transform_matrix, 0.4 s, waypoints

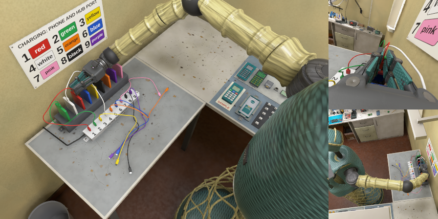R 915 -187 193, 33 94 -12, 94 -33 1, 11. Camera 382 350 1117, 11 -52 -84, -94 -32 7
matrix: 0.033 0.943 0.331 0.915 0.113 -0.333 0.936 -0.187 0.993 0.007 -0.118 0.193; gripper: 0.011

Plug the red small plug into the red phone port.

matrix: 0.033 0.942 0.334 0.917 0.113 -0.335 0.935 -0.184 0.993 0.007 -0.117 0.187; gripper: 0.009
